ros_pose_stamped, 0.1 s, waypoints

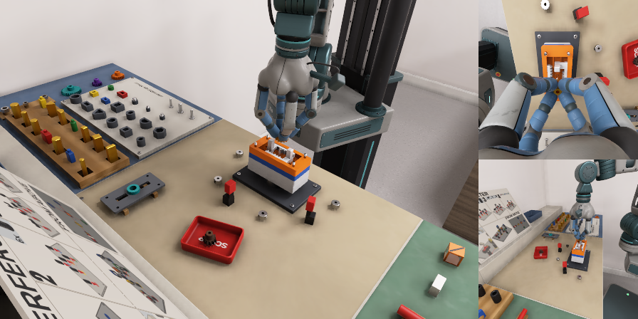R 367 324 146, 0 0 -100, 91 -41 0, 9, tips 0 -14 157, 13 0 157, 0 14 158, -15 0 157. Base. Camera 740 841 537, -38 -71 -60, -89 45 3
pose: {position: {x: 0.3667, y: 0.3241, z: 0.1462}, orientation: {x: -0.839, y: -0.545, z: -0.001, w: 0.002}}
gripper: {position: 0.0091}
thumb: {thumb_x: 0.0000, thumb_y: -0.0144, thumb_z: 0.1573}
index: {index_x: 0.0132, index_y: 0.0000, index_z: 0.1575}
middle: {middle_x: 0.0000, middle_y: 0.0137, middle_z: 0.1578}
ring: {ring_x: -0.0150, ring_y: 0.0000, ring_z: 0.1572}
base: {forward: 0.0000, left: 0.0000, turn_left: 0.000}

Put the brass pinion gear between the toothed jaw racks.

pose: {position: {x: 0.3654, y: 0.3216, z: 0.1311}, orientation: {x: -0.837, y: -0.547, z: 0.004, w: 0.002}}
gripper: {position: 0.0000}
thumb: {thumb_x: 0.0000, thumb_y: -0.0102, thumb_z: 0.1552}
index: {index_x: 0.0053, index_y: 0.0000, index_z: 0.1534}
middle: {middle_x: 0.0000, middle_y: 0.0052, middle_z: 0.1535}
ring: {ring_x: -0.0082, ring_y: 0.0000, ring_z: 0.1539}
base: {forward: 0.0006, left: 0.0000, turn_left: -0.001}
